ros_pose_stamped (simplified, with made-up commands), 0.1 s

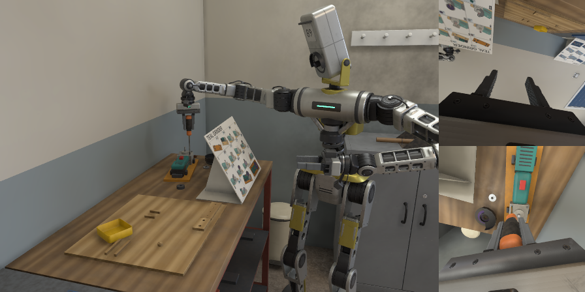R 223 -650 209, 0 0 -100, 79 -62 0, 29. L 409 47 215, 50 -87 0, 87 50 -1, 60. Base. Camera 1433 539 584, -74 -61 -27, -63 77 -1
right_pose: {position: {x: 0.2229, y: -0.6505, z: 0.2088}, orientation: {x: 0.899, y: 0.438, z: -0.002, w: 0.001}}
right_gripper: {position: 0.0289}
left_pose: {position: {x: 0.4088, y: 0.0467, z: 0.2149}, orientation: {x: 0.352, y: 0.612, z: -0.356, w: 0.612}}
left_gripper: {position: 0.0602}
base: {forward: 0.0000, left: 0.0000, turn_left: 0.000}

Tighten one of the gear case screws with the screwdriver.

right_pose: {position: {x: 0.2241, y: -0.6499, z: 0.2058}, orientation: {x: 0.982, y: 0.191, z: 0.001, w: -0.002}}
right_gripper: {position: 0.0189}
left_pose: {position: {x: 0.4090, y: 0.0462, z: 0.2153}, orientation: {x: 0.352, y: 0.612, z: -0.357, w: 0.612}}
